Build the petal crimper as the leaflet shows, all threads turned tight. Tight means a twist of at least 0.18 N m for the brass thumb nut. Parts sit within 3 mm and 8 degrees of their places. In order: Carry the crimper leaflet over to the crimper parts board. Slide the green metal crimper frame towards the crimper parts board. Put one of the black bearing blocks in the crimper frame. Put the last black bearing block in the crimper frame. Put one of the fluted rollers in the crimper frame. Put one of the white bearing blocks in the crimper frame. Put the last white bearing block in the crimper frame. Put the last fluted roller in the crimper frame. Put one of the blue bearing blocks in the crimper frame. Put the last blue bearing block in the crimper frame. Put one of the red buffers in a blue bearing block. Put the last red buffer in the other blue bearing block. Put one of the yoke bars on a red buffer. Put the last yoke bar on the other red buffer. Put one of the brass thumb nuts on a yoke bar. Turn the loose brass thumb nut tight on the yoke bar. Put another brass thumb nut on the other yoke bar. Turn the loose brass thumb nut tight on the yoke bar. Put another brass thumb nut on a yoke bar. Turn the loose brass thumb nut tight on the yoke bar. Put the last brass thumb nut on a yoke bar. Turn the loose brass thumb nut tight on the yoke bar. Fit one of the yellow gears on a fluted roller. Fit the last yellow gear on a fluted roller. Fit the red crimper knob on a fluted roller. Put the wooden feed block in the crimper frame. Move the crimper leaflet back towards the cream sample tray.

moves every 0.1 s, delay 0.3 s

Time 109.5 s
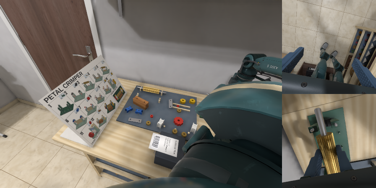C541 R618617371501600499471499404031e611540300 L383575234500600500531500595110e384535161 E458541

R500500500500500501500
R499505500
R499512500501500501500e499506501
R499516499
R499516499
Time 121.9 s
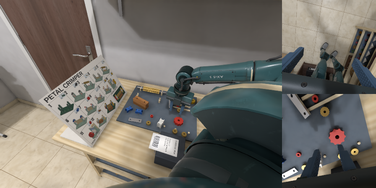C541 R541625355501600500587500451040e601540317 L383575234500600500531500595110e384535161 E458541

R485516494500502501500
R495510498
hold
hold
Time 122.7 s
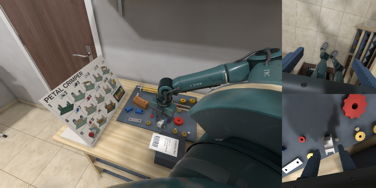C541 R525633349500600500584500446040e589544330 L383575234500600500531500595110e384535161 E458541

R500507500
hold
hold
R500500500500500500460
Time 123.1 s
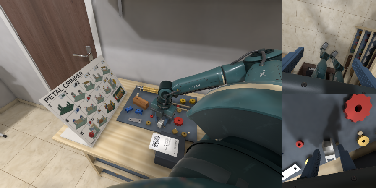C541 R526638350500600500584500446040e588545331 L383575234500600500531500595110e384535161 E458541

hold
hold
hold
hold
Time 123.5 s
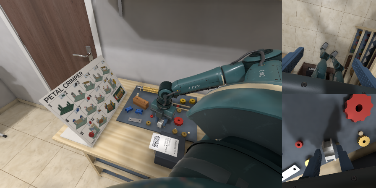C541 R526639350500600500584500446030e587545331 L383575234500600500531500595110e384535161 E458541

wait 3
R503487500
R510474501500499500500
R528472504500498500500
R545477508500496500500
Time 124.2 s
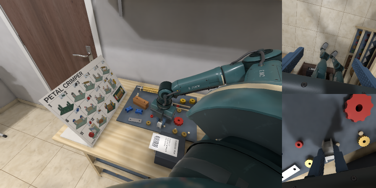C541 R526639350500600500584499446021e587545331 L383575234500600500531500595110e384535161 E458541

R556479510499495500500e534491460 Le499500500
R558479510499496500500
R558479509500496500500
R559479509500495500500
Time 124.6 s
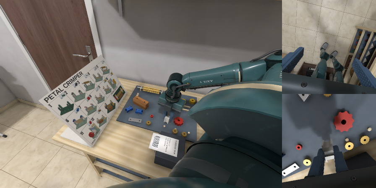C541 R537628352500600500586500448021e598541321 L383575234500600500531500595110e384535161 E458541

R559479510500495500500
R558479510500495499500e512498471
R558479509500495499500e509500475
R558481509500495500500e506498481
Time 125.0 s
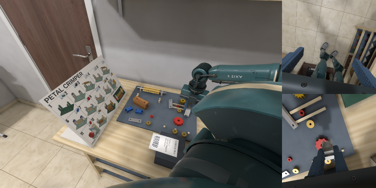C541 R559620355500600499588500453021e609538304 L383575234500600500531500595110e384535161 E458541

R559484510500496500500e504497486
R560488510500496500500e502500493
R561493510500495499500e501503497
R560497511501494499500
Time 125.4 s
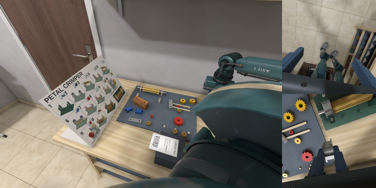C541 R584611360500600499592500460021e613537293 L383575234500600500531500595110e384535161 E458541

R557500510501495499500
R551502509500496499500
R537507507500497499500
R521511505
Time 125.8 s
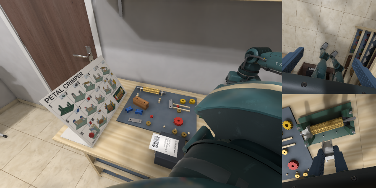C541 R613607365500600499594500467021e614538292 L383575234500600500531500595110e384535161 E458541

R509508502
hold
R499500500500499500500
hold
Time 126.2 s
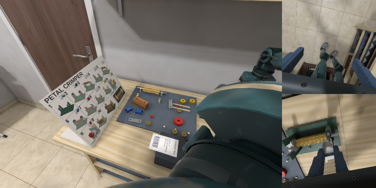C541 R630610368500600499596499471021e612539297 L383575234500600500531500595110e384535161 E458541

hold
hold
hold
R500508500500501500500
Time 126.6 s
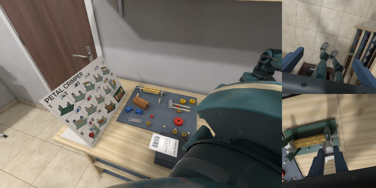C541 R631610368500600499596499471021e612539297 L383575234500600500531500595110e384535161 E458541

R500516499501501499500e501506499
R500515499e499508499
R500510499e501504500
R501511499 Le500498500
R501516500e498504504
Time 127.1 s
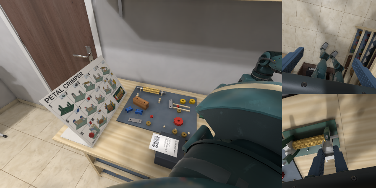C541 R631612368501600499596499471021e612540297 L383575234500600500531500595110e384536161 E458541

R501519500e498506504
R501522500e498509506
R501522500 Le501496499
R501520500
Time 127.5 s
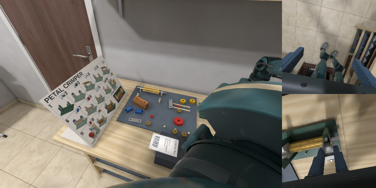C541 R631619367501600500596499471021e612542298 L383575234500600500531500595110e384535161 E458541

R501515500
R501510500
hold
hold
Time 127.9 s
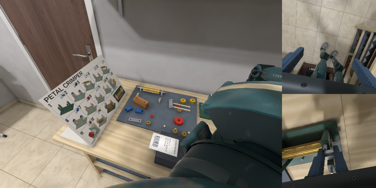C541 R631626367501600500596499471021e610544301 L383574234500600500531500595110e384534161 E458541

hold
R501501500500500500510
hold
R501501500
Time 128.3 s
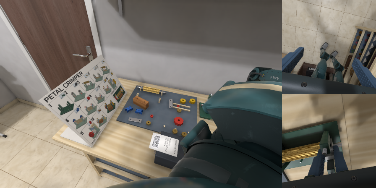C541 R631630367501600500596499471021e610545302 L383574234500600500531500595110e384534161 E458541

hold
hold
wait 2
R500487500
R498473501500501500523
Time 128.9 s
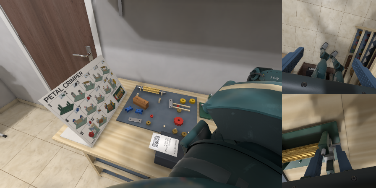C541 R631630367501600500596499471031e610545302 L383574234500600500531500595110e384534161 E458541

R490463504500503500500
R479460509500506501500e503489495
R464471516501513502500e500495501
R453486521501521503500e497499509
